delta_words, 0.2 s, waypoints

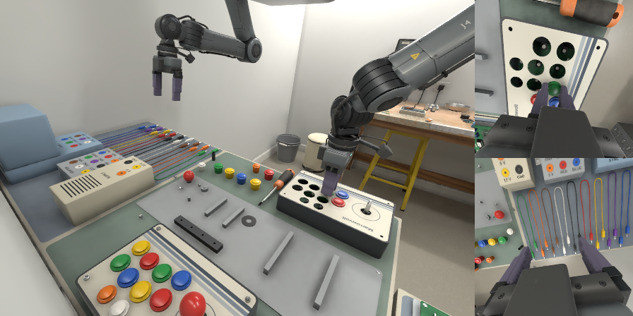R -244 177 779, -10 99 -14, -80 0 60, 94. L 258 335 469, 0 100 0, 60 0 80, 23. Base. Camera 400, 2 48 88, 100 -4 0

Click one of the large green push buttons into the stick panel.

R right 0 L left 1 tipaway 0 open 15 B500500500
